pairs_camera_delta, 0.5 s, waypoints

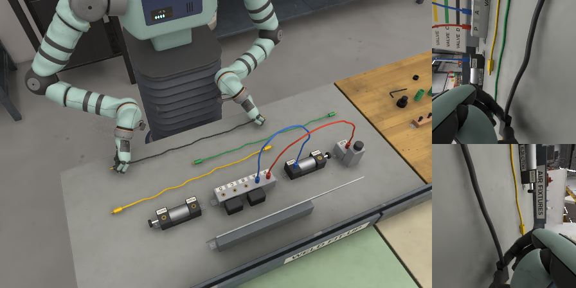R -339 84 1150, -54 66 52, 36 74 -57, 3, tips 15 27 90, 15 48 91, 6 37 58. L 168 -92 1269, 57 29 77, -40 -72 56, 3, tips 14 -27 90, 15 -48 91, 6 -37 59. Base. Camera 969, -2 -60 -80

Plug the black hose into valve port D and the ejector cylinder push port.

R: position x=+14 y=-9 z=-67 rotation rx=+7.9 ry=+17.1 rz=-3.8 grip=-3 thumb thumb_x=+1 thumb_y=+8 thumb_z=-3 index index_x=+1 index_y=-8 index_z=-3 middle middle_x=+0 middle_y=+0 middle_z=-3 | L: position x=+6 y=-7 z=-69 rotation rx=-5.3 ry=-17.8 rz=+4.2 grip=-3 thumb thumb_x=+1 thumb_y=-7 thumb_z=-3 index index_x=+1 index_y=+7 index_z=-3 middle middle_x=+0 middle_y=+0 middle_z=-4 | base forward=+0 left=+0 turn_left=+0.0
